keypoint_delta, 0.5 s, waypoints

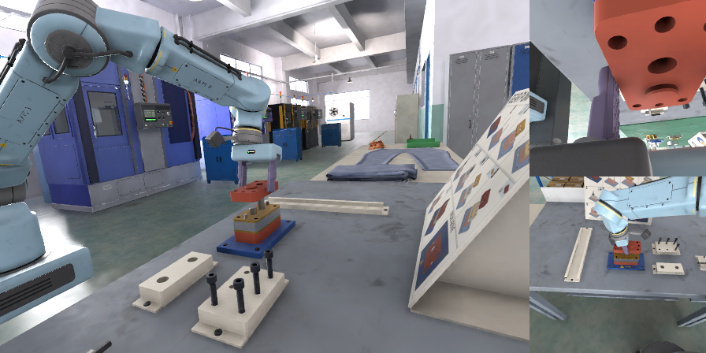R -54 122 587, -13 96 -26, 89 0 -45, 58. Camera 237, -1 18 98, 100 8 0

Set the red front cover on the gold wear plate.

R499526501510500494493499503
